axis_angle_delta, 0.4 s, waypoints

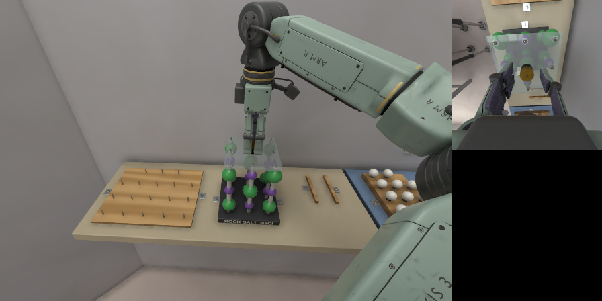R 683 -18 222, 0 0 -100, 100 -3 0, 50. Camera 243 8 500, 81 8 -58, 9 -100 0

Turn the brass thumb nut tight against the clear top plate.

position: -0.5 0.7 4.2
